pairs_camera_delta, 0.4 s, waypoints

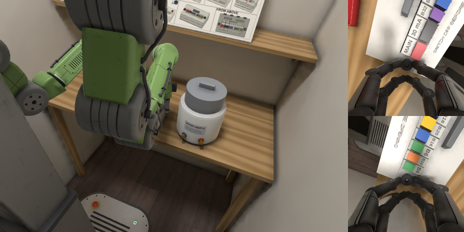R -52 -25 868, -8 73 68, -7 -69 72, 18, tips 18 -14 146, 18 20 146, -18 5 145, -18 -4 145. L -309 -100 915, -8 73 68, 2 69 -73, 17, tips 18 18 146, 18 -16 146, -18 -5 145, -18 4 145. Base. Camera 1442, 8 -73 -68

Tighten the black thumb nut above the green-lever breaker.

R: position x=+0 y=+3 z=-5 rotation rx=-1.6 ry=+12.9 rz=+11.9 grip=-16 thumb thumb_x=+0 thumb_y=+29 thumb_z=-16 index index_x=+0 index_y=-42 index_z=-25 middle middle_x=+0 middle_y=-37 middle_z=-29 ring ring_x=+0 ring_y=+37 ring_z=-29 | L: position x=+0 y=-4 z=+4 rotation rx=-1.7 ry=+12.5 rz=+11.8 grip=-16 thumb thumb_x=+0 thumb_y=-30 thumb_z=-16 index index_x=+0 index_y=+40 index_z=-25 middle middle_x=+0 middle_y=+38 middle_z=-28 ring ring_x=+0 ring_y=-38 ring_z=-29 | base forward=+0 left=+0 turn_left=+0.0
